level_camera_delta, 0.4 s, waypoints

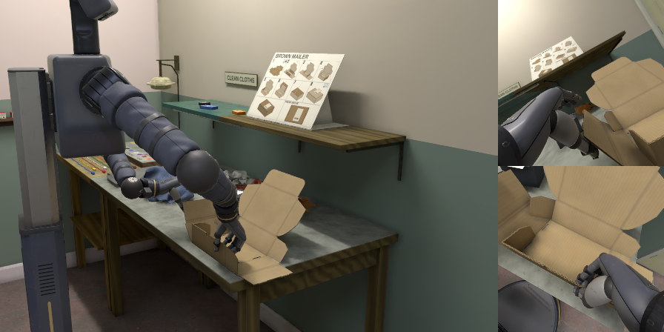R -88 608 1422, -47 88 8, 74 34 58, 0, tips 16 38 123, 20 51 125, 5 52 122, -11 54 119, -27 51 109. L -185 526 1669, 71 68 18, -60 72 -35, 96, tips 15 10 124, 22 -101 126, 4 -101 125, -13 -101 122, -27 -99 105. Base. Camera 651, 0 24 97, 100 0 0

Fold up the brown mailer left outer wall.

R498507497498500501500t504530484i500481491m500496498r500500500l500500500 L524497500453502507498t501497501i500500500m500500500r500500500l500499499 B500500500
